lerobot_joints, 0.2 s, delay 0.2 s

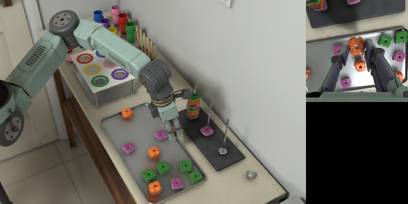R joints -49 106 83 112 85 84 -66, 727 -67 98, 24 0 -97, 3 -100 0, 34. Torso joints 604. Base. Camera 421 -857 1049, 21 68 -70, 95 -30 -1
{"j1.pos": -49.4, "j2.pos": 106.0, "j3.pos": 83.2, "j4.pos": 111.9, "j5.pos": 85.2, "j6.pos": 84.2, "j7.pos": -65.6, "grip.pos": 28, "t1.pos": 603.7, "forward.pos": 0.0, "left.pos": 0.0, "turn_left.pos": 0.0}

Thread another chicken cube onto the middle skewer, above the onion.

{"j1.pos": -42.7, "j2.pos": 110.8, "j3.pos": 81.4, "j4.pos": 95.5, "j5.pos": 80.8, "j6.pos": 89.8, "j7.pos": -62.4, "grip.pos": 26, "t1.pos": 603.8, "forward.pos": 0.0, "left.pos": 0.1, "turn_left.pos": 0.0}
